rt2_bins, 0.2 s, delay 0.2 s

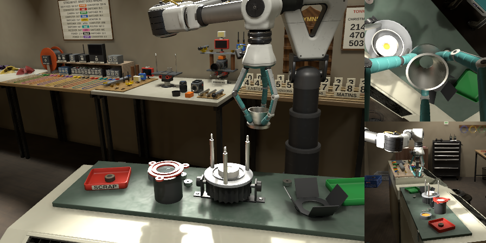R 486 -242 1064, 0 0 -100, -11 99 0, 31, tips 0 -20 198, 20 11 199, -20 11 199. Base. Camera 1385 -335 1364, -94 -12 -32, -11 99 -5

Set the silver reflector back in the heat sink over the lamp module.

0 146 106 125 129 128 144 232 128 128 128 128 128 128 128 128 128 128 128 128
